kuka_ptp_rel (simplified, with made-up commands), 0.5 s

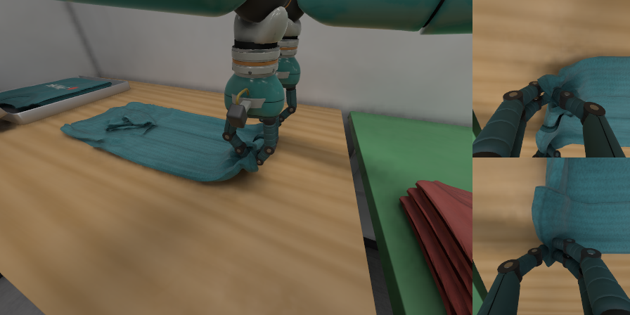R joints 62 49 -48 78 70 -93 -11, 531 -276 63, 0 -1 -100, 70 71 -1, 2, tips 0 -12 146, 12 8 147, -12 7 147. L joints 86 4 -73 67 -106 84 125, 414 -154 63, 4 -4 -100, 70 71 0, 0, tips 0 9 144, 12 -5 146, -12 -5 147. Torso joints 487. Base. Head -22 38. Camera 188 -32 257, 73 -30 -61, -38 -93 0

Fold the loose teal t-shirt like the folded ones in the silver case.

R: PTP_REL {A1 5.38, A2 -1.27, A3 1.02, A4 -1.95, A5 1.49, A6 -4.89, A7 0.81}
R: GRIP(0.0)
L: PTP_REL {A1 3.47, A2 3.78, A3 3.23, A4 2.42, A5 3.26, A6 3.87, A7 -1.01}
